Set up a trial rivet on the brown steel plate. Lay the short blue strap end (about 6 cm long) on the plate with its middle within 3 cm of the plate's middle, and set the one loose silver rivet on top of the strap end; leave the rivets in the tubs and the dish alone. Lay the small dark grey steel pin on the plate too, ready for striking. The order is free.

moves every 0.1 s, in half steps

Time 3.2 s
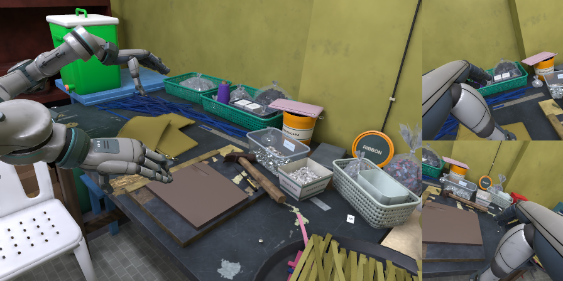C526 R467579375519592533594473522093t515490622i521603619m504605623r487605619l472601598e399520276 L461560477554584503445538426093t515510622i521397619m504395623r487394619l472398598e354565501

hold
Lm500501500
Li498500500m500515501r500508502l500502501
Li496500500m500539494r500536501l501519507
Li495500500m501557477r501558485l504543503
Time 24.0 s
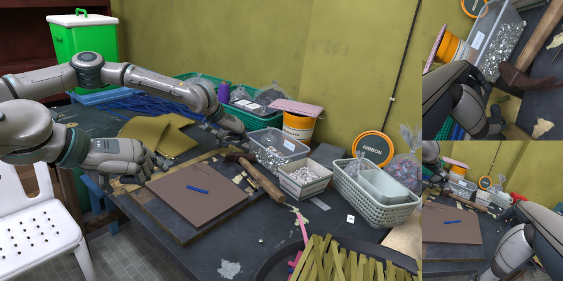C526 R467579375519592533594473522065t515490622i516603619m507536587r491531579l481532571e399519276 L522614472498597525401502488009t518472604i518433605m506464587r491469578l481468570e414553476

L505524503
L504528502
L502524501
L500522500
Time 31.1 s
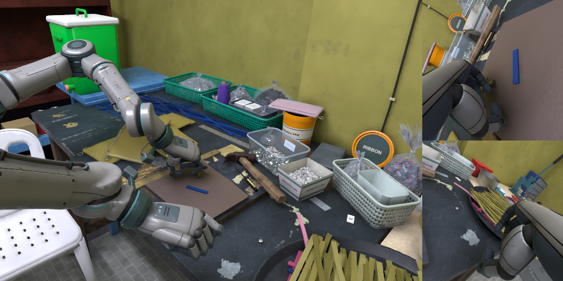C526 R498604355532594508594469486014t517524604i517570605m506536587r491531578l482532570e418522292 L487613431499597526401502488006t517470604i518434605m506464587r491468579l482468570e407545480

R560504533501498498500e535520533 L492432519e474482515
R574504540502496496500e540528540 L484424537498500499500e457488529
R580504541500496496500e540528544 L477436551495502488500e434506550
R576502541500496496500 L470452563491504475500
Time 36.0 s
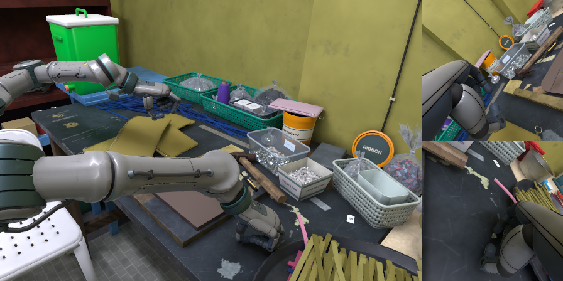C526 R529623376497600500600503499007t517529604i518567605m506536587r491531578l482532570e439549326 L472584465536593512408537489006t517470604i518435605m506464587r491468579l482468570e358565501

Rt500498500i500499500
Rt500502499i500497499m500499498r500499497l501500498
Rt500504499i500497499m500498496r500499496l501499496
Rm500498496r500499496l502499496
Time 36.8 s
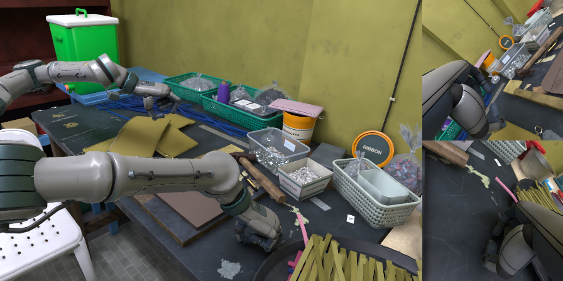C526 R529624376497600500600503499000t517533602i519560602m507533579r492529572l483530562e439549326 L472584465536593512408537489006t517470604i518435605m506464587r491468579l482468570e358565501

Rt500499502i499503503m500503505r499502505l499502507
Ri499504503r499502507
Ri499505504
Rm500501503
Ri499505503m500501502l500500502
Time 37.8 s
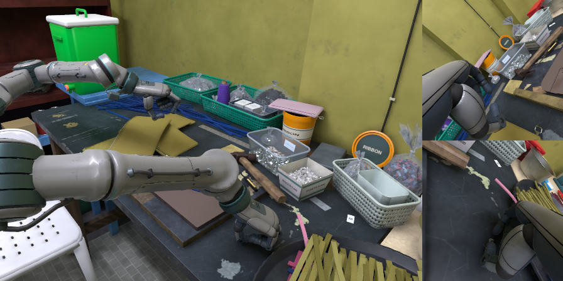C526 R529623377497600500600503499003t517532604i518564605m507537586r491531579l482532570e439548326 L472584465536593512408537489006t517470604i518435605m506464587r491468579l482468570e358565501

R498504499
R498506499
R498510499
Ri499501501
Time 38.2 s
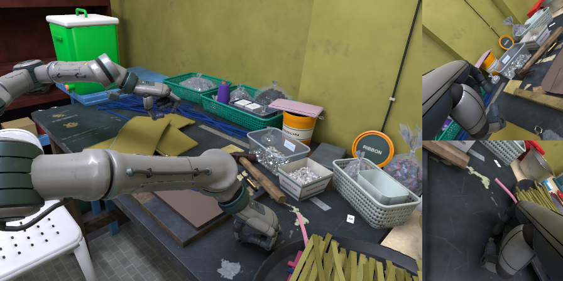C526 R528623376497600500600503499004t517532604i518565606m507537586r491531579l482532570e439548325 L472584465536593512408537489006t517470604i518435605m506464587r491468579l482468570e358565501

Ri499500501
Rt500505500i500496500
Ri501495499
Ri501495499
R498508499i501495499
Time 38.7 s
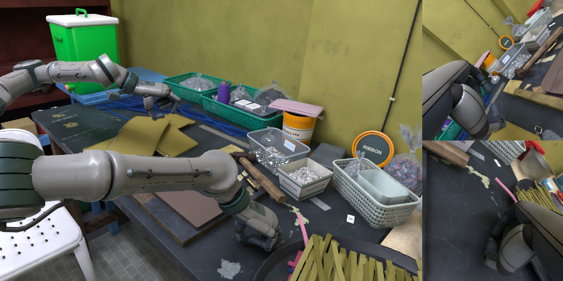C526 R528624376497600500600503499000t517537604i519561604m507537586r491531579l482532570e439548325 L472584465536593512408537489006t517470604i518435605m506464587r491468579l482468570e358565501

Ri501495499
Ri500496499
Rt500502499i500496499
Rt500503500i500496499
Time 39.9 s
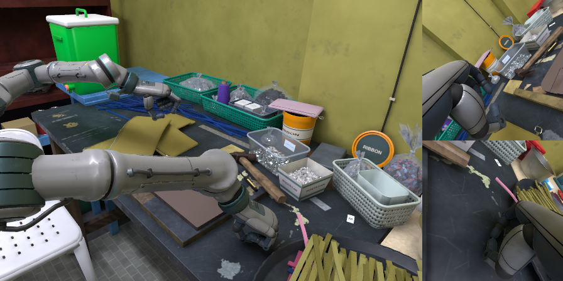C526 R528623376496600500600504499000t518538604i520554603m507533580r492530573l483530563e439547325 L472584465536593512408537489006t517470604i518435605m506464587r491468579l482468570e358565501

R501476498501500498500m500499496r500499496l501500497
R501474498503502495500m500499496r500499496
R500474500503502490500
R499470502504500489500m500500497r500500496l500501499
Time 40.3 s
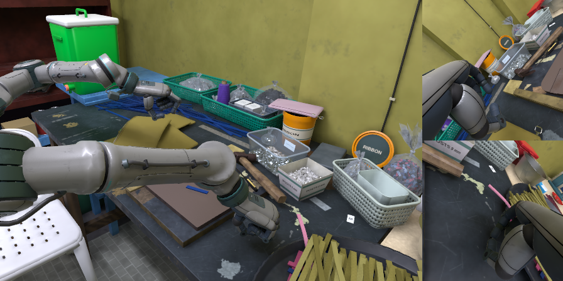C526 R528618376500600501600500498000t518538604i520554603m507532576r492529569l484530560e438544323 L472584465536593512408537489006t517470604i518435605m506464587r491468579l482468570e358565501

R500464500505498487500
R500464500505500487500
R498470499504500489500
R500482500m500500499r500500497
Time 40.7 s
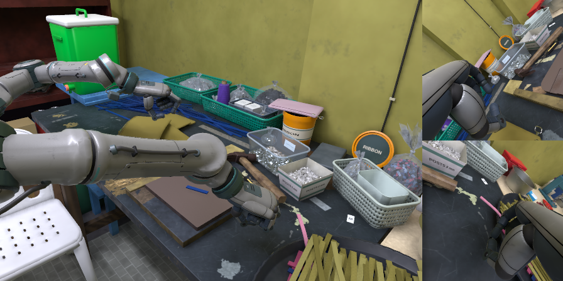C526 R528610376510599504599490499000t518538604i520554603m507532574r492529567l483531559e436538320 L472584465536593512408537489006t517470604i518435605m506464587r491468579l482468570e358565501

hold
hold
hold
R489494508502508496500
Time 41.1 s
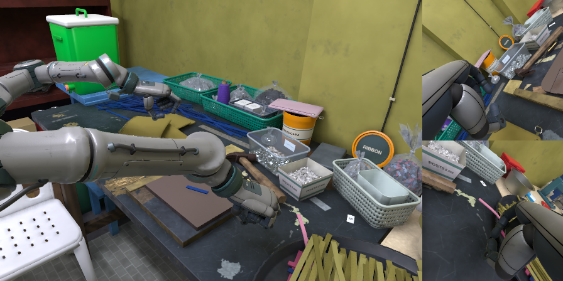C526 R529609376510599504599490499000t518538604i520554603m507533573r492529567l483531559e436538319 L472584465536593512408537489006t517470604i518435605m506464587r491468579l482468570e358565501

R474486518506516494500
R462478527508522493500
R455476532511526492500
R449476536512530491500
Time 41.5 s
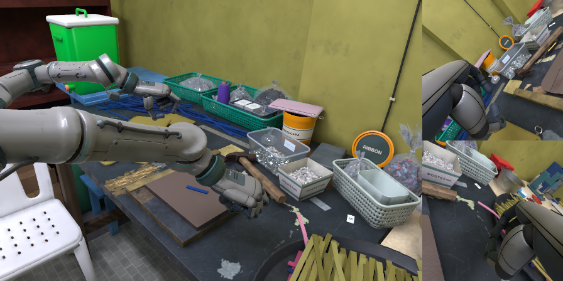C526 R521605382517598509597485483000t518538604i520554603m507533573r492529567l483531559e433531322 L472584465536593512408537489006t517470604i518435605m506464587r491468579l482468570e358565501

R448480538512532491500
R448482538512532491500
R446484541511530492500
R437488550508520498500
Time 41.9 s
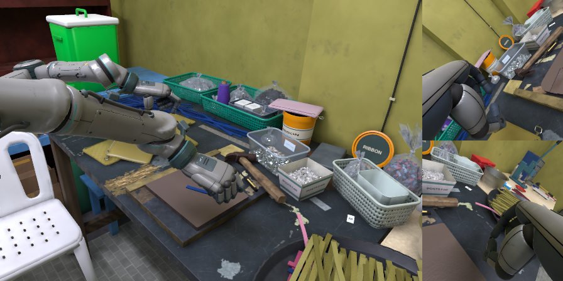C526 R510601390526596512589481459000t518538604i520554603m507533573r492529567l483531559e429524330 L472584465536593512408537489006t517470604i518435605m506464587r491468579l482468570e358565501

R425492557504508505500
R426496557503500506500
R429502555502498508500
R443506542
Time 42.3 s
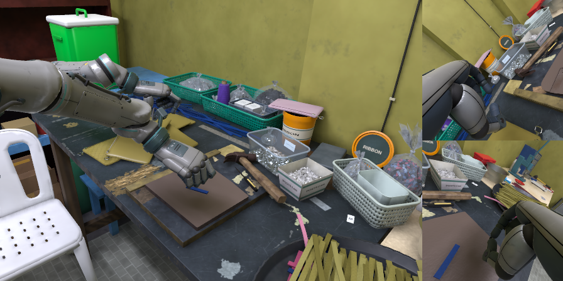C526 R494600403523596515588485456000t518538604i520554603m507533573r492529567l483531559e425520336 L472584465536593512408537489006t517470604i518435605m506464587r491468579l482468570e358565501

R460504531500500504500
R479504518501500503500
hold
hold
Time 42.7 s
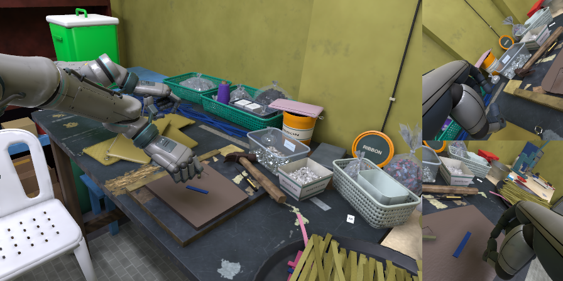C526 R488601407522596515589487456000t518538604i520554603m507533573r492529567l483531559e424520339 L472584465536593512408537489006t517470604i518435605m506464587r491468579l482468570e358565501

hold
R508512511502498505500
R517526523503498511500
R524536531504498514500
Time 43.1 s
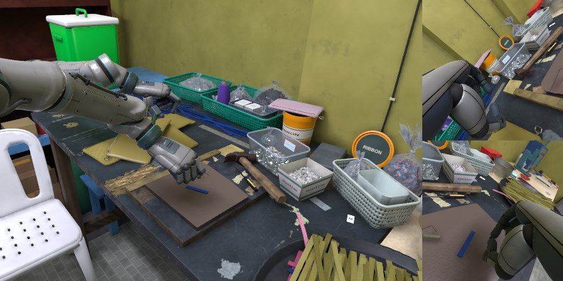C526 R490604409518597516589491456000t518538604i520554603m507533573r492529566l483531559e426523340 L472584465536593512408537489006t517470604i518435605m506464587r491468579l482468570e358565501

R525538534504498514500
R520534527503498511500
R511526517502498508500
R505524507501500503500
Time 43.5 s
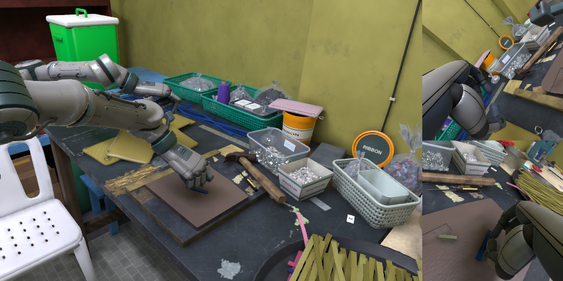C526 R494611415509598518590499457000t518538604i520554603m507533573r492529567l483531559e430531344 L472584465536593512408537489006t517470604i518435605m506464587r491468579l482468570e358565501

R501524503
R502522501
R502518501
R500512500
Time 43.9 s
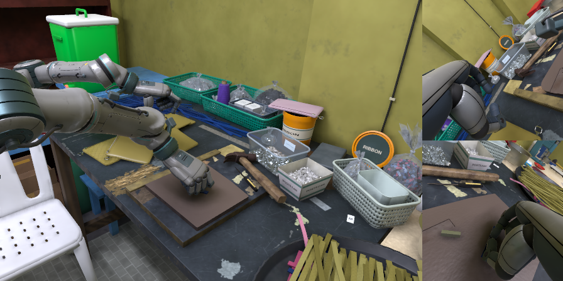C526 R494616416509598518590500457000t518538604i520554603m507533573r492529566l483531559e431534346 L472584465536593512408537489006t517470604i518435605m506464587r491468579l482468570e358565501

hold
hold
hold
Rt500504498
Rt500502499i500499499m500501503r500501501l500500502
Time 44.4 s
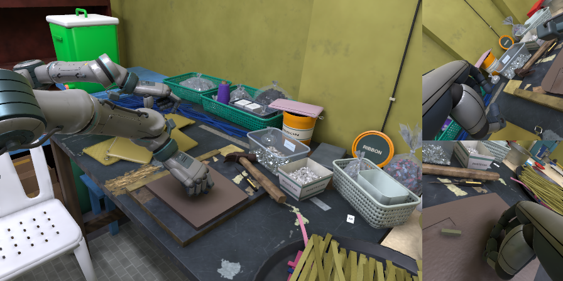C526 R494616416509598518590500457000t518538604i520554603m507533573r492529567l483531559e431534346 L472584465536593512408537489006t517470604i518435605m506464587r491468579l482468570e358565501

Rt500497500i499505501m500502509r500500503l500500508
Rt499494501i498509502m500502512r499502510l499501511
Rt499493502i498509502m499503510
Rt499494501i499505501r499502506
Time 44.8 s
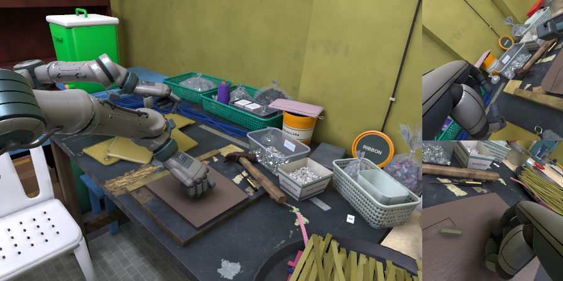C526 R494616416509598518590500457000t518534604i518562604m507535584r491531576l482531568e431534346 L472584465536593512408537489006t517470604i518435605m506464587r491468579l482468570e358565501

R500500500
Rt500497500l500501502
hold
R500500500
Ri500499500
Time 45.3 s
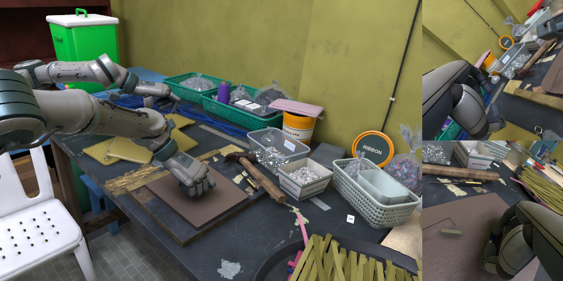C526 R494616416509598518590500457004t518530604i518563604m506536586r491532578l481532570e431534346 L472584465536593512408537489006t517470604i518435605m506464587r491468579l482468570e358565501

R500498500t500503499i500496499m500499499r500499498l501500499
R500496500t500507498i501494497m500498496r500499496l502499496
R500488500t500501500i500501500m500500501r500500499l501500501
R500480500t500499501m500501502r500500501
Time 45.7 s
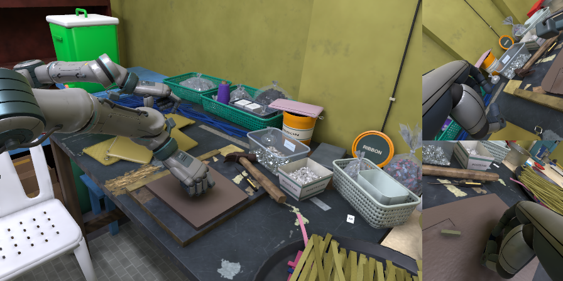C526 R494615416509598518590500457000t518535603i519560603m506535584r491531576l482532568e431534345 L472584465536593512408537489006t517470604i518435605m506464587r491468579l482468570e358565501

R500472500i499504502l500501502
R500468500l500501501
R498456495
R495444484500498500500l500500501
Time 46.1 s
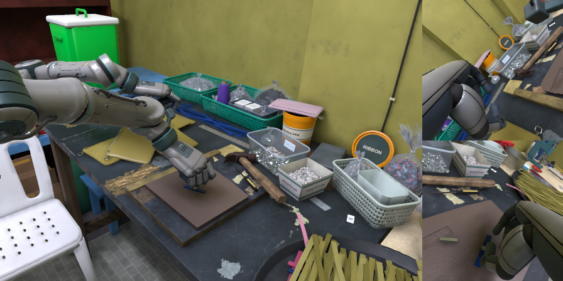C526 R494608415509598518590500457002t518532604i518563605m506536587r491531578l482532570e429530344 L472584465536593512408537489006t517470604i518435605m506464587r491468579l482468570e358565501

R486446463498492492500
R479452443494486485500
R471456427493482483500
R469458419494480481500
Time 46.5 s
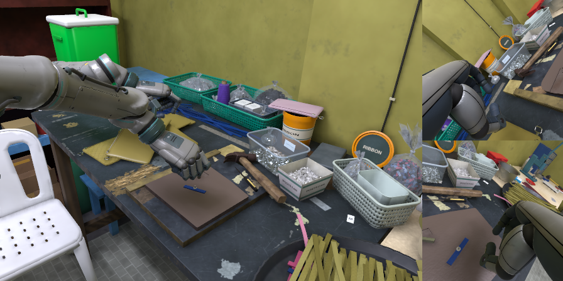C526 R490596404517597517593490466002t518532604i518563605m506536587r491531579l482532570e424518331 L472584465536593512408537489006t517470604i518435605m506464587r491468579l482468570e358565501

R470462422493482483500
R470466429492484485500
R475474445495488488500
R484482462498492492500
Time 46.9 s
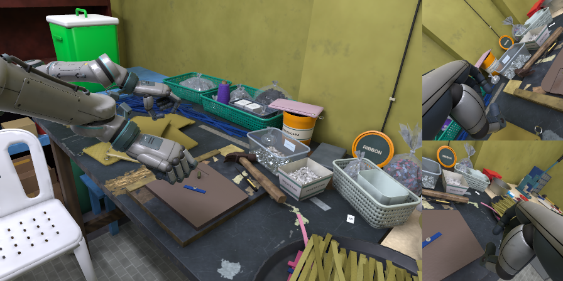C526 R484589388527595515595477478002t518532604i518563605m506536587r491531579l482532570e416510315 L472584465536593512408537489006t517470604i518435605m506464587r491468579l482468570e358565501

R493492480497496496500
hold
hold
hold
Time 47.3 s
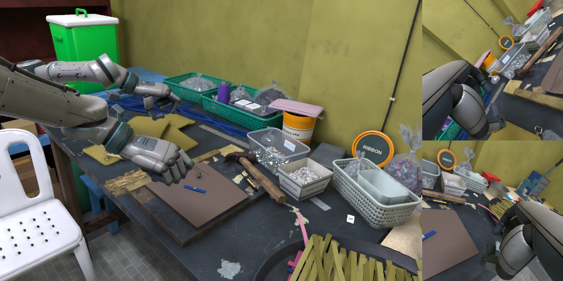C526 R483588386528595515595475480002t518532604i518563605m506536587r491531579l482532570e414509312 L472584465536593512408537489006t517470604i518435605m506464587r491468579l482468570e358565501

hold
hold
hold
hold
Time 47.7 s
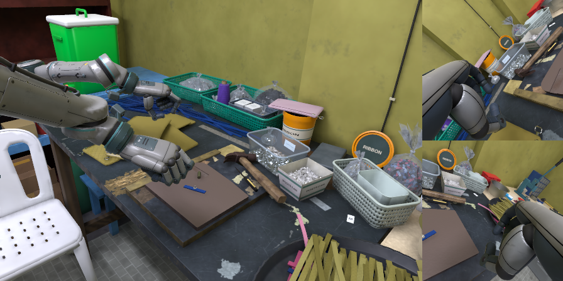C526 R483588386528595515595475480002t518532604i518563605m506536587r491531579l482532570e414509313 L472584465536593512408537489006t517470604i518435605m506464587r491468579l482468570e358565501

hold
hold
hold
hold
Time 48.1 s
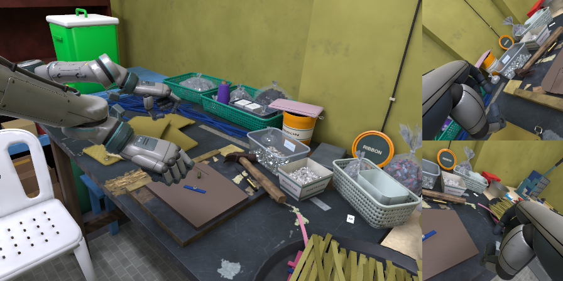C526 R483588386528595515595475480002t518532604i518563605m506536587r491531579l482532570e414509313 L472584465536593512408537489006t517470604i518435605m506464587r491468579l482468570e358565501

done
